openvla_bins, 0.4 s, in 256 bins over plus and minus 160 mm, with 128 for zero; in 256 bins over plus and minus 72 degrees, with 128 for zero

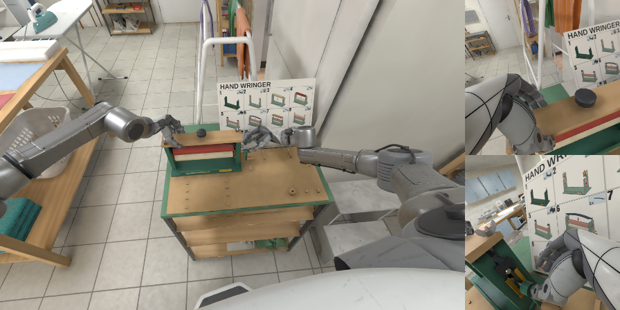R 66 -42 880, -80 56 21, -36 -73 57, 32, tips 14 26 134, 26 73 135, 6 73 135, -11 44 71. L -196 -62 770, 42 53 74, 9 78 -61, 50, tips 13 -17 134, 25 -84 135, 6 -84 136, -11 -84 131. Base. Head -17 52. Camera 754, 0 -62 -79

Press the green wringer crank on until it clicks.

145 128 129 129 133 127 52 128 129 128 128 128 128 128 128 128 128 128 128 127 128 128 128 128 128 88 127 128 129 128 128 128 128 128 128 128 128 128 128 128 128 128 128
